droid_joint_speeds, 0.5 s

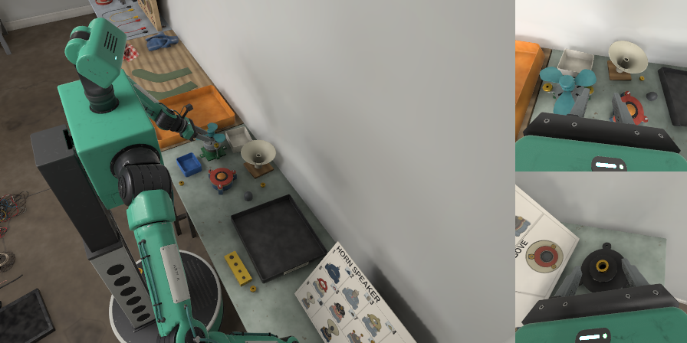R joints -23 63 -14 73 -3 -39 -69, 345 -821 844, 33 -69 -65, -90 -43 0, 77. L joints 10 70 -62 133 -12 -51 -95, 423 286 997, 74 -13 -66, -12 -99 6, 44. Torso joints 852. Base. Camera 32 -954 2183, 31 59 -75, 88 -47 0

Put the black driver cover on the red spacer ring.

[0.14, -0.09, -0.06, -0.17, -0.05, 0.08, -0.05, 0.30, 0.00, 0.00, 0.00, 0.00, 0.00, 0.00, 0.00, 0.60, 0.000, 0.000, 0.000, 0.000]
